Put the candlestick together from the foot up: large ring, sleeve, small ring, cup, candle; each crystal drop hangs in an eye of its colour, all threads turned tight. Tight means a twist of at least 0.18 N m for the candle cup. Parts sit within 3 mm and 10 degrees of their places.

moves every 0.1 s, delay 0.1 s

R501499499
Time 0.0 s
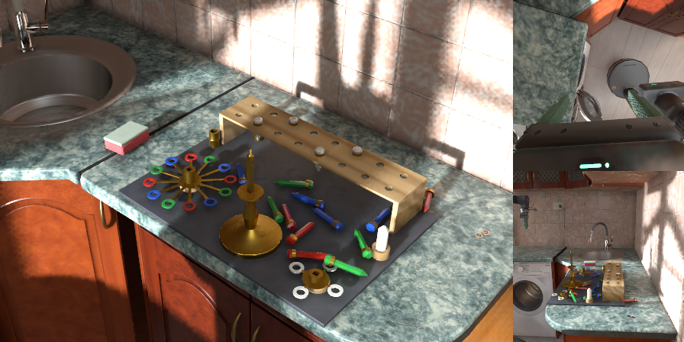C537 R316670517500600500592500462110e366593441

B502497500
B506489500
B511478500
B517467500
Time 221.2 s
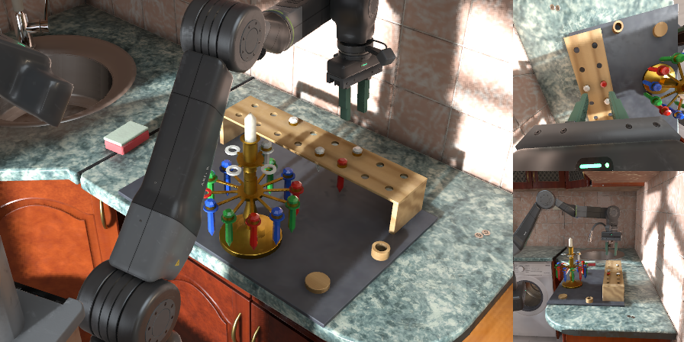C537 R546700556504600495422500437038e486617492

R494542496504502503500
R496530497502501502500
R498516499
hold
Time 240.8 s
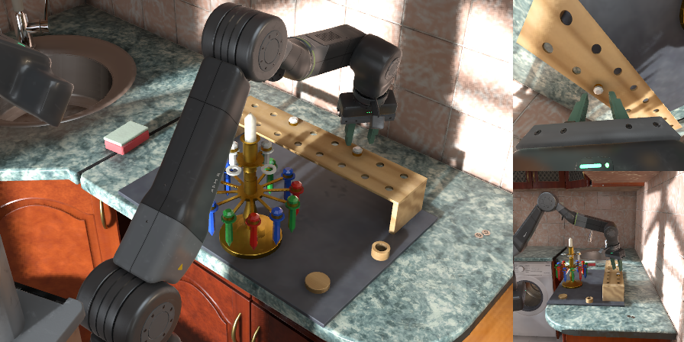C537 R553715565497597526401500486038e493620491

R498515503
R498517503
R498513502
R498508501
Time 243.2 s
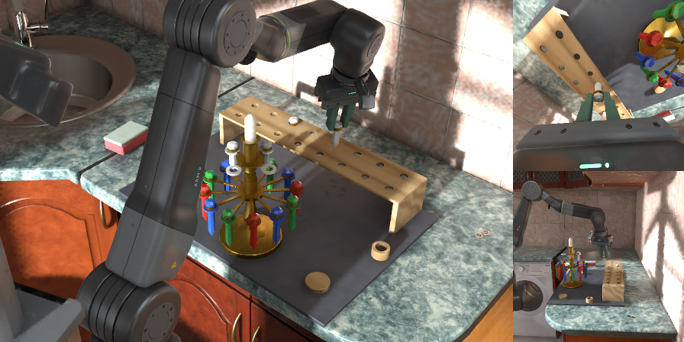C537 R532694546489596524410500457020e479604473

R464480462499484500500
R464479462499483500500
R463479462500483500500
R463479462500484501500
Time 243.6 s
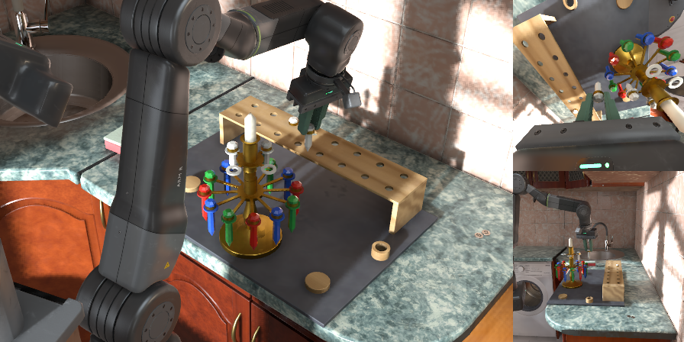C537 R519686532485597521421501439020e467596457

R464479462500484501500
R466481464500484500500
R473491471499487500500
R481502480499492500500
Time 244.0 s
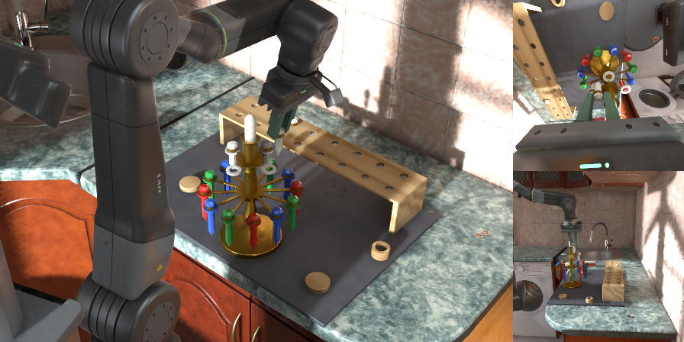C537 R505679517481597518436501423020e457592442

R491505491499496501500
hold
R500500500500500500500
hold
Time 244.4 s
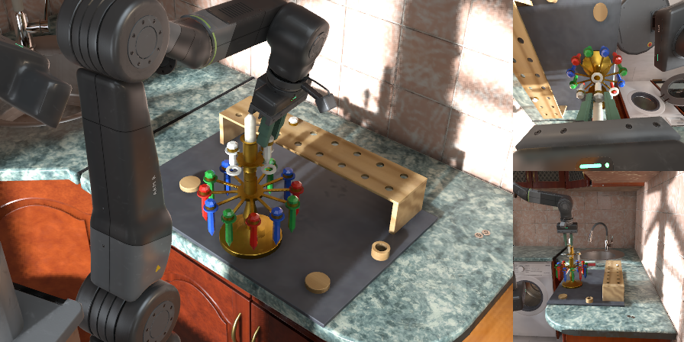C537 R503681515479596516439500421020e456592441

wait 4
R500500500
hold
hold
hold
R501504499
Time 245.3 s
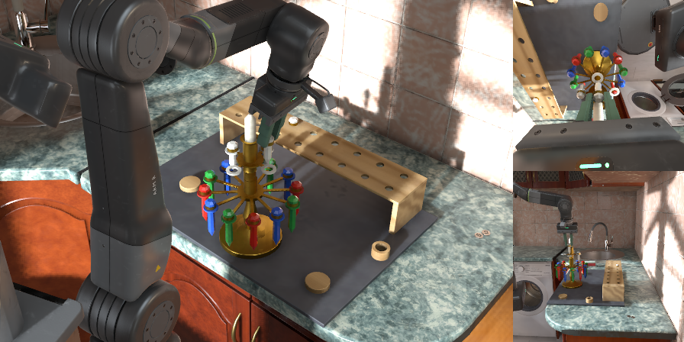C537 R503681515479597516439500421020e456592441

R502510499
R501516500
R500520500
R500522500
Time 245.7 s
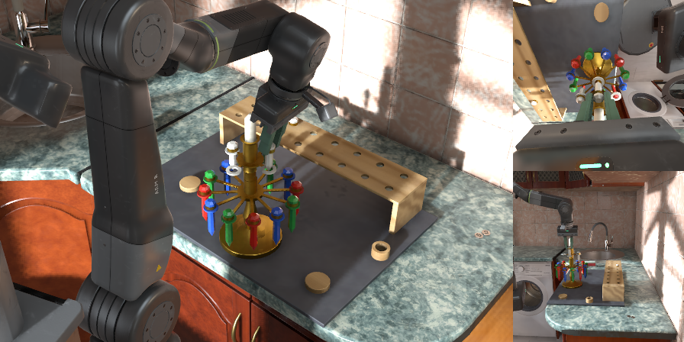C537 R503687515479596516439500421020e457592443

R500521500
R499516499
R499510499500500499512
R499505499
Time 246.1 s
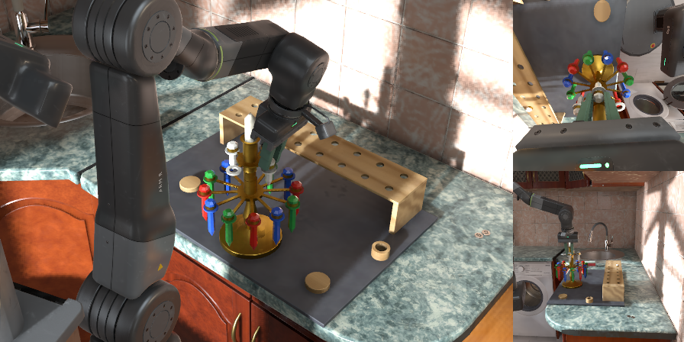C537 R503695515480597516439500421020e459593446

R500501500
hold
hold
hold
R501487499500499500500
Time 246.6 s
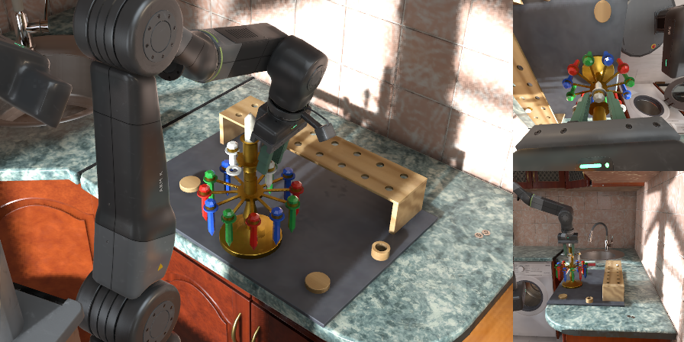C537 R503695515480597516439501421032e459593447

R502476500499496499506
R504478510497483495500
R506488523495469491500
R508499533495461488500
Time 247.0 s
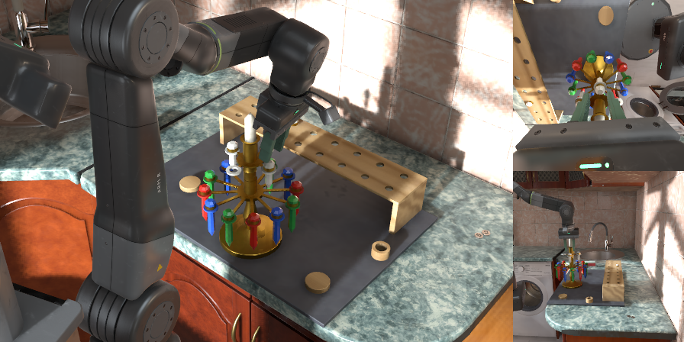C537 R505687518483598510454501411033e460593450

R508506536497458487500
R508508537500457486500
R508507539503457486500
R508509543506458487500
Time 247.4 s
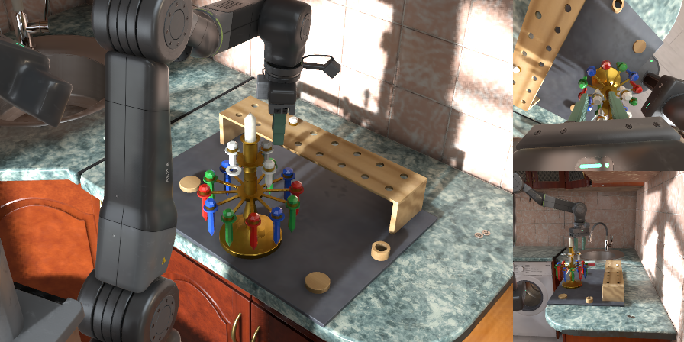C537 R509689534500600501516501401038e462596463

R508511547508459487500
R508513550507464489500
R507514552506470491500
R507518552505479494500
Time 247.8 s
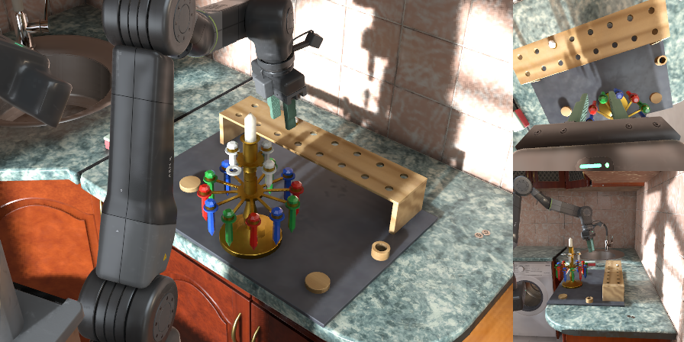C537 R512694555514598514568501426038e464601475

R507519550503487496500
R506521549502494498500
R506522548
R506522546501500500500
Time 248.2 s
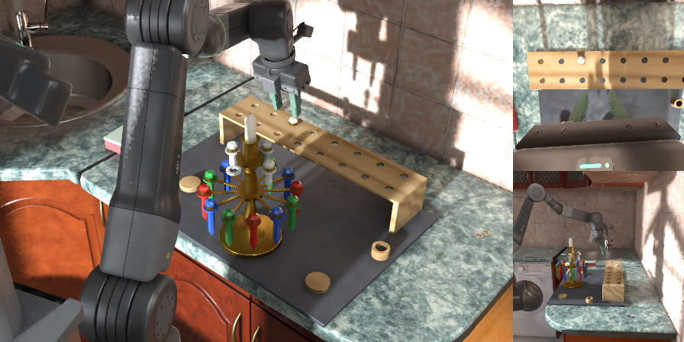C537 R515703578516597520580499440038e467612493

R506522542
R506523530
R505521517
R502512506
